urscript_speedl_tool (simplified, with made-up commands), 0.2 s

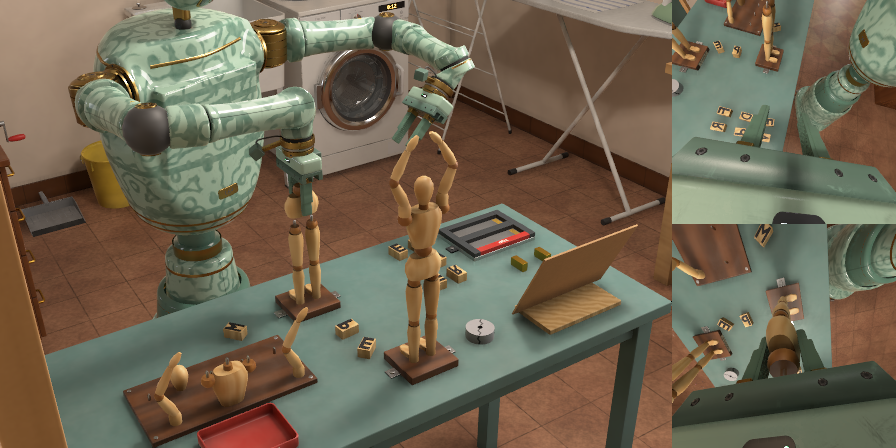R -104 801 1561, -1 100 -1, -51 1 86, 35. L 125 772 1813, -57 71 -40, -54 3 84, 41. Base. Camera 1049, -2 48 88, 100 4 0

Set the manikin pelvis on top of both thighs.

right: speedl(in_tool([0.001, -0.002, 0.045, 0.00, 0.00, 0.00]), a=5)
right: rq_move(206)
left: speedl(in_tool([0.000, 0.000, 0.000, 0.00, 0.00, 0.00]), a=5)
left: rq_move(160)
set_base([0.000, 0.000, 0.00])
